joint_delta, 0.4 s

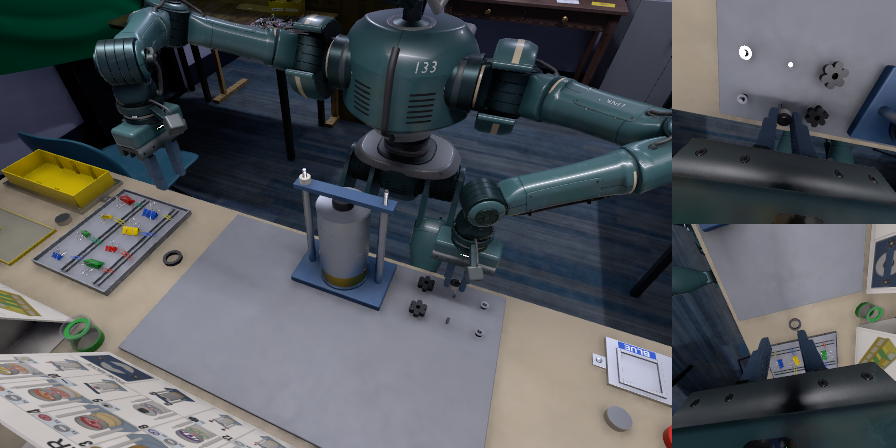R joints 123 55 -111 93 -71 94 -54, 473 -311 247, 1 1 -100, 100 0 1, 38. L joints 106 58 -120 127 -93 72 68, 354 228 60, 0 0 -100, 1 -100 0, 19. Torso joints 347. Base. Camera 859 208 672, -64 -30 -70, -41 91 -2

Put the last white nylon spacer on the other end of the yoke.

R499500500501499499501500 L595438576483648578521481 T501
